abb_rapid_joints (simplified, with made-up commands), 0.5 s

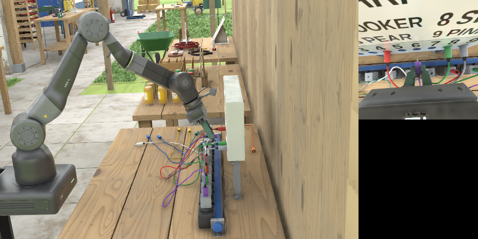R joints -20 45 78 -15 34 29, 700 128 198, 43 0 -90, 1 -100 0, 15. Torso joints 503. Base. Camera 742 -1509 794, -9 95 -31, 100 7 -7
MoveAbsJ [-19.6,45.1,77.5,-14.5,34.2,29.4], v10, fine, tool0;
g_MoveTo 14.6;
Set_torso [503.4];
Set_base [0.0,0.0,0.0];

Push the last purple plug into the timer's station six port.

MoveAbsJ [-18.9,47.2,73.2,-13.3,36.2,27.5], v50, fine, tool0;
g_MoveTo 0.4;
